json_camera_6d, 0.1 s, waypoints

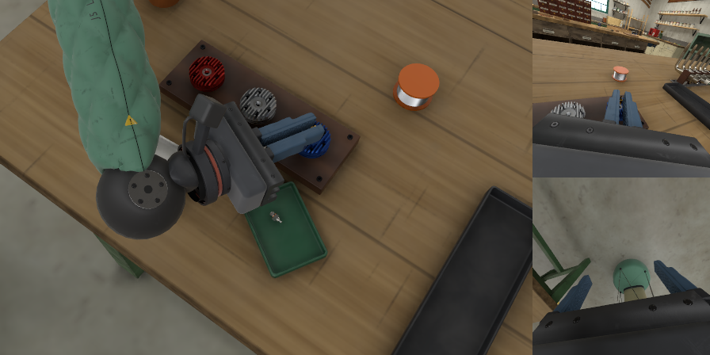R -473 324 259, -3 41 91, -65 69 -33, 110. L 49 -56 644, 84 -36 40, 50 79 -34, 8. Camera 619, 3 -41 -91
{"right": {"position": [-0.473, 0.324, 0.259], "rotation": [0.763, 0.598, -0.245, -0.645, 0.687, -0.334], "gripper": 0.110}, "left": {"position": [0.049, -0.056, 0.644], "rotation": [0.195, -0.489, -0.850, 0.502, 0.795, -0.342], "gripper": 0.008}}

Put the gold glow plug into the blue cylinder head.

{"right": {"position": [-0.473, 0.323, 0.259], "rotation": [0.763, 0.597, -0.246, -0.645, 0.688, -0.333], "gripper": 0.110}, "left": {"position": [0.050, -0.054, 0.649], "rotation": [0.205, -0.492, -0.846, 0.501, 0.795, -0.341], "gripper": 0.000}}
